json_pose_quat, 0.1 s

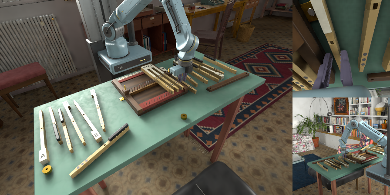R 590 145 29, -1 0 -100, 4 100 0, 19. Base. Camera 1089 -362 479, -68 37 -63, 53 85 -8
{"arm": {"position": [0.590, 0.145, 0.029], "rotation": [0.007, -0.022, -1.000, 0.002], "gripper": 0.019}, "base": [0.000, 0.000, 0.000]}

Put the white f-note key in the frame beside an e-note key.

{"arm": {"position": [0.589, 0.145, 0.027]}}
